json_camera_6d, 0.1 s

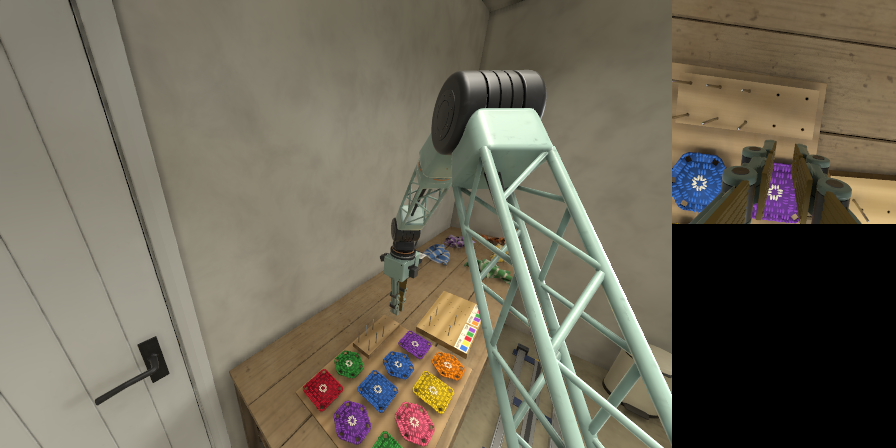R 247 335 907, 1 94 35, 72 -25 65, 20. Base. Camera 776, 0 -94 -34
{"arm": {"position": [0.247, 0.335, 0.907], "rotation": [-0.696, -0.245, 0.675, 0.718, -0.251, 0.649], "gripper": 0.020}, "base": [0.000, 0.000, 0.000]}

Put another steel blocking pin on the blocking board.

{"arm": {"position": [0.203, 0.358, 0.895], "rotation": [-0.697, -0.247, 0.673, 0.717, -0.236, 0.656], "gripper": 0.020}, "base": [0.000, 0.000, 0.000]}
